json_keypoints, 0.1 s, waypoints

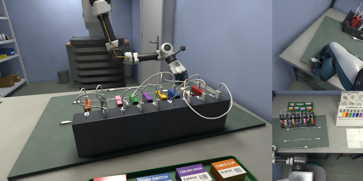R 478 -352 15, 33 2 -94, 11 -99 2, 2, tips 18 35 106, 19 57 108, 6 45 63, -10 43 56, -22 41 51. Base. Camera 73 -1213 347, 12 91 -39, 99 -14 -2
{"arm": {"points": [438.6, -354.5, 128.7, 477.1, -341.1, 15.3, 479.5, -362.8, 15.6], "thumb": [17.9, 34.6, 105.6], "index": [18.8, 57.5, 107.7], "middle": [6.4, 45.3, 62.7], "ring": [-9.9, 43.4, 55.7], "little": [-21.7, 41.5, 50.9]}, "base": [0.0, 0.0, 0.000]}

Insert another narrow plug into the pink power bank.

{"arm": {"points": [438.7, -354.5, 132.1, 477.1, -341.5, 18.7, 479.4, -362.2, 19.0], "thumb": [18.4, 41.1, 102.3], "index": [19.8, 51.1, 103.9], "middle": [6.5, 44.5, 63.2], "ring": [-10.0, 42.9, 55.8], "little": [-20.6, 39.7, 52.3]}}
